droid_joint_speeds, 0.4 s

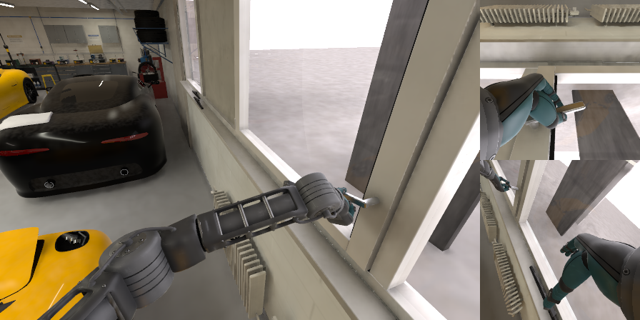R joints 56 108 -4 117 112 -96 24, 315 -426 1721, 0 0 -100, 100 0 0, 96, tips 15 -12 123, 21 106 124, 4 106 125, -13 107 122. L joints 81 21 -70 67 -129 54 53, 815 95 1522, 100 -8 -2, 5 31 95, 4, tips 14 -33 123, 16 -59 125, 7 -45 63, -10 -43 56. Torso joints 726. Base. Head 34 29. Camera 235 51 1917, 72 49 -49, 56 -83 0

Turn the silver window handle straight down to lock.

[0.00, 0.00, 0.00, 0.00, 0.00, 0.00, 0.00, 0.00, 0.000, 0.000, 0.000, 0.000, 0.000, 0.000, 0.000, 0.000, 0.000, 0.000, 0.000, 0.000, -0.09, -0.04, 0.25, -0.17, 0.53, 0.03, -0.08, 1.00, 0.000, 0.000, 0.000, 0.000, 0.000, 0.000, 0.000, 0.000, 0.000, 0.000, 0.000, 0.000, 0.000, 0.000, 0.000, 0.000, 0.00, 0.00]
